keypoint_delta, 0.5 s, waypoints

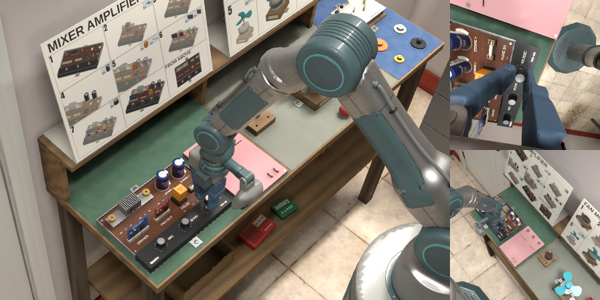R 84 1382 978, 2 100 -1, 72 -2 -69, 18. Base. Camera 1429, 6 77 63, 100 -8 0

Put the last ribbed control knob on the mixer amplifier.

R501502500512499487486500512 B500500500
